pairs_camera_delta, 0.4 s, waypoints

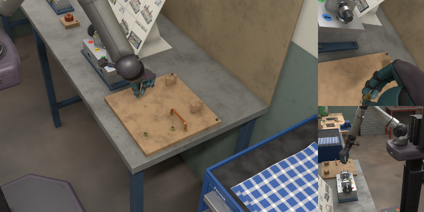R -71 -46 1356, -3 73 68, 35 -63 69, 5, tips 15 37 124, 24 56 126, 6 58 125, -11 43 56, -22 42 51. Base. Camera 971, 3 -73 -69

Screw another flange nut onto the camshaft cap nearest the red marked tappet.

position x=-47 y=-110 z=+54 rotation rx=+1.4 ry=-30.0 rz=-28.0 grip=-5 thumb thumb_x=+2 thumb_y=+9 thumb_z=-3 index index_x=-1 index_y=-5 index_z=-2 middle middle_x=+0 middle_y=-5 middle_z=-2 ring ring_x=+1 ring_y=-1 ring_z=+0 little little_x=+0 little_y=+0 little_z=+0 | base forward=+0 left=+0 turn_left=+0.0
